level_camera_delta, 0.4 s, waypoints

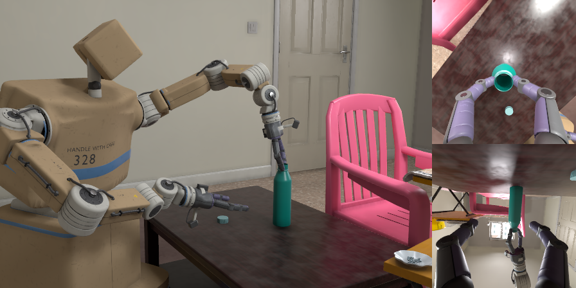R 55 411 1318, 85 26 45, -47 0 88, 94, tips 0 -56 146, 0 55 146. L 220 329 1468, 25 96 -8, -29 0 -96, 26, tips 0 21 145, 0 -22 146. Camera 919, 0 17 98, 100 0 0

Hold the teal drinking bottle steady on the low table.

R500500500500500500501t500500501i500500500 L393487391500525500485t500484494i500523491
